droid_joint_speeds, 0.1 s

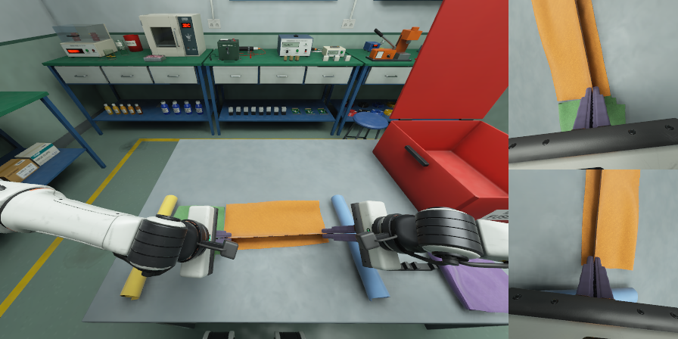R joints 94 78 -121 141 -130 48 -18, 366 -211 831, 39 30 -87, 91 0 41, 2. L joints 78 41 -104 140 -139 77 12, 354 80 830, 40 -21 -89, -91 1 -42, 2. Torso joints 332. Base. Head 0 45. Camera 151 0 1304, 71 0 -71, 0 -100 0

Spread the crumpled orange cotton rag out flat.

[-0.03, 0.05, 0.00, 0.08, -0.06, 0.03, 0.03, 0.77, 0.03, 0.03, 0.03, 0.00, 0.18, -0.05, -0.08, 0.77, 0.000, 0.000, 0.000, 0.00, 0.00, 0.00]
